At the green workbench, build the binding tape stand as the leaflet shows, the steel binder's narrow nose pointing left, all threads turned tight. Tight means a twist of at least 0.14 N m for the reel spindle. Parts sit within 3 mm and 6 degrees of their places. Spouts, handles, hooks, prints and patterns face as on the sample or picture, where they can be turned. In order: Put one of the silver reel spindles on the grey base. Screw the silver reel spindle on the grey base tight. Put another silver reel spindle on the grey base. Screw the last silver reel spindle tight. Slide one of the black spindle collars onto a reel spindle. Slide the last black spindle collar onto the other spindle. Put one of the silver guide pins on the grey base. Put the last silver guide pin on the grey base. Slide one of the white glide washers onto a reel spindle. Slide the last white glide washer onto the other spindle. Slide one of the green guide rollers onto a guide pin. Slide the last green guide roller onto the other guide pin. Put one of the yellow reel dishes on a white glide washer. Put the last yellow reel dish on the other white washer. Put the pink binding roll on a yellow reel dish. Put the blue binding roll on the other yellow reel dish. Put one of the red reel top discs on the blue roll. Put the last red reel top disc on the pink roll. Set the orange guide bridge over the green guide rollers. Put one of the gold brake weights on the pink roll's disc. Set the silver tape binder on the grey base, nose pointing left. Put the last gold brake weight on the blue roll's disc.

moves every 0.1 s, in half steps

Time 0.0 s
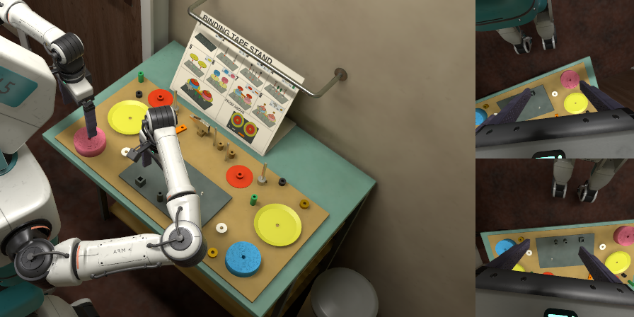C554 R484832468500600500440500580128e502777396 L425825512500600500440500580128e367771559

hold
B504500494
B514500479
B526499462
R506504500 L506502500 B535498449
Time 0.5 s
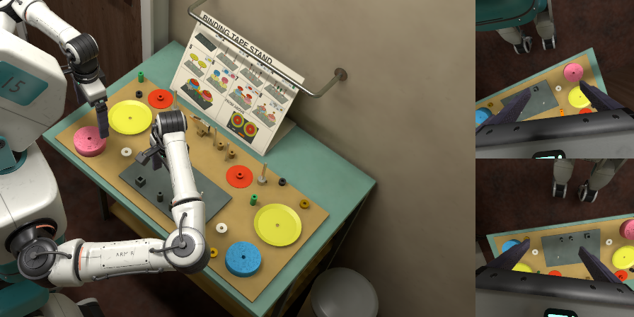C554 R493832464500600500447500585128e504777392 L438825513500600500447500585128e379771562

B537498445
R501500498 B533499451
B523499465
B511500485
R496498501 L496498501 B507500506
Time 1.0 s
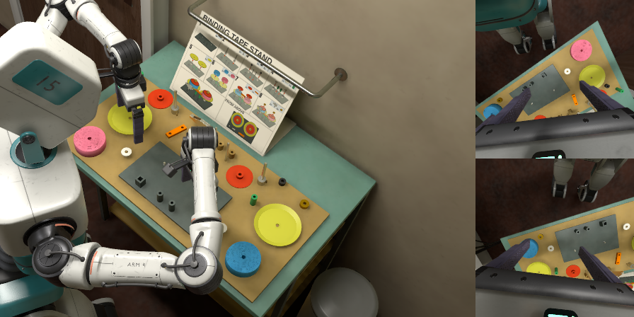C554 R508832456500600500458499591128e509777381 L459826512499600500458500591128e412771569

B514500527
R501500504 B527501544
L505504504 B536502555
R502502505 B540502560
L497500501 B538502558
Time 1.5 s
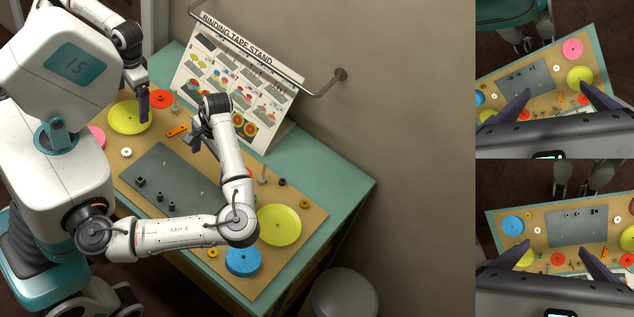C554 R516832481500600500444500583128e530777408 L459826528500600500444500583128e403771577

B531501548
B520501532
B508500513
R498498493 L499498496
hold
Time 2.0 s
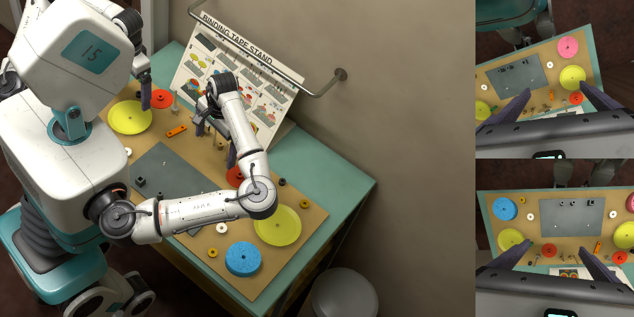C554 R519832497500600500436500577128e541777426 L458825538500600500436500577128e398771581

hold
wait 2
R500500500
hold
hold
R502502501 L503502503500492500500
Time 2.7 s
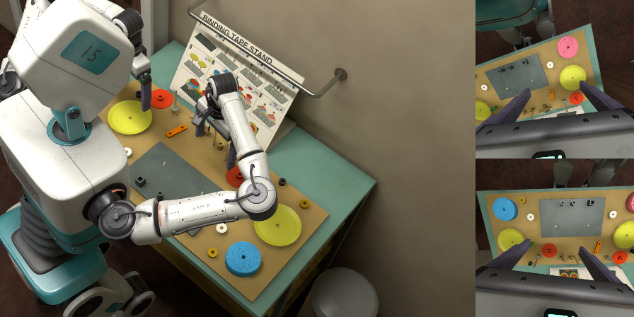C554 R520832497500600500436500577128e541777426 L458825538500600500435500576128e398771581

R506502502 L506506508500480500460
R512504502 L514512515500462500460
R516508503 L518516521500446500460
R523512506 L522520527500434500500
R529514508 L526522530500426500460e503498499
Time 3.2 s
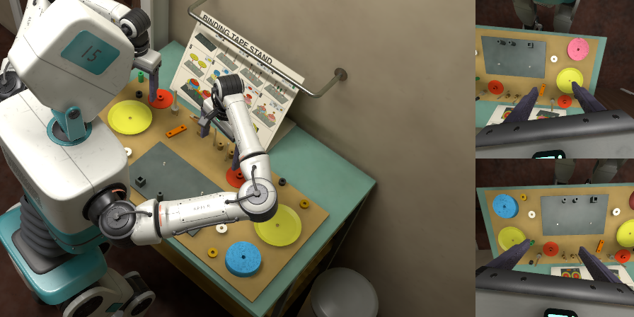C554 R524834498500600500436500577128e542778426 L463830543500600500408500538088e399772581

R533516509 L526522530500424500460e503496499
R537518509500500500460 L526522530500424500460e504498499
R545522511500500500460 L526524530500424500464
R547524512500500500460 L525524532502422501500
R546524514501500498460 L525522532503422499500
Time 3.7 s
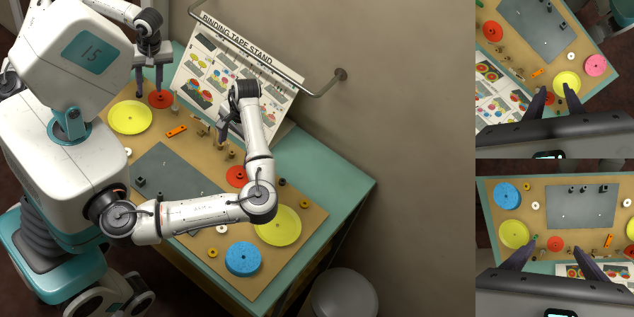C554 R535840501499600500436500577089e542782426 L470836552499600500406499466043e401772581

R549524513501500498460 L526522530501424498500
R549524513501500498462 L526524530501424498500e511500498
R547526512 L527524531500424500500e514498496
R544526513 L526524530500424500500e516500497
R544524513 L524526529500424500500
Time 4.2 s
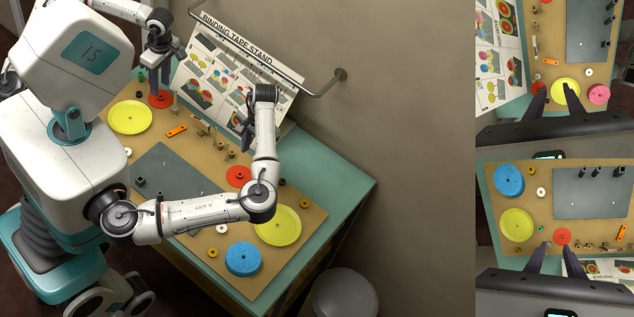C554 R548847504500600500436500577044e542785429 L477843560499600499452499412043e405772580

R540524512 L526526530501422498500
R539524509 L526524530503422499500
R533522509 L526524530502424501500
R527520507 L526526530500424500500
R523518506500500500500 L525528532501426498500e518504496
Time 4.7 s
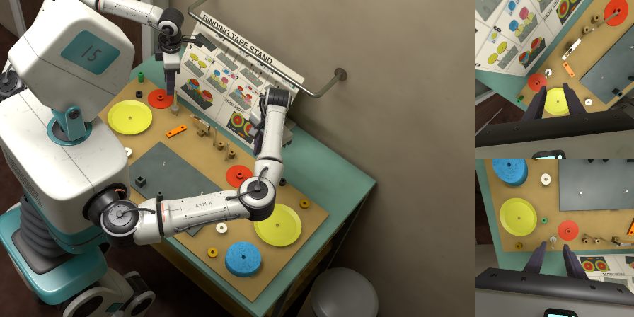C554 R557853506500600500436500577044e542789433 L483849567499600499516500401043e410774580

R520516505 L524528529501430498500e521502495
R513514505 L519524524501440498500
R509512503 L515522518502452501500
R506508502 L511518512502468501500
R504504501 L508514507501482498500
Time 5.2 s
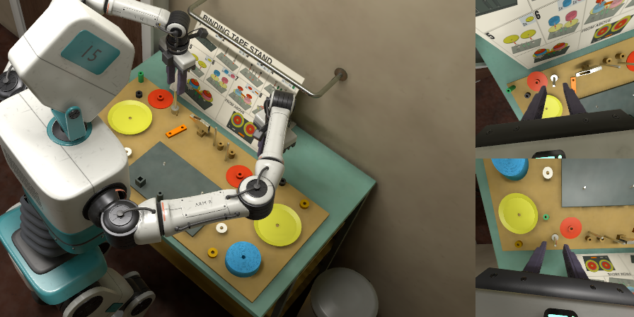C554 R560856507500600500436500577044e542790435 L489856573500600500563500422043e415776579

hold
R500500500
hold
hold
L500500500
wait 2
R499512502
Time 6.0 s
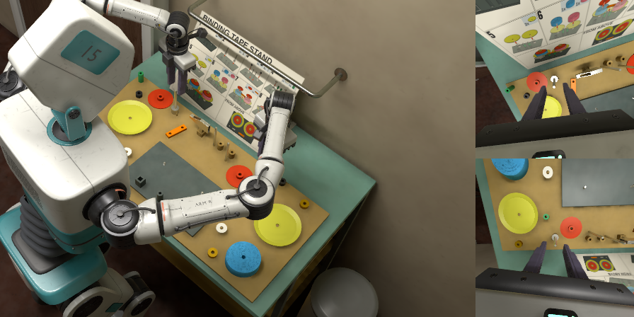C554 R560856507500600500436500577044e542790435 L489856574500600500564500423043e415776579

R499528504
R499554504
R499572502
R500580500
R500580500
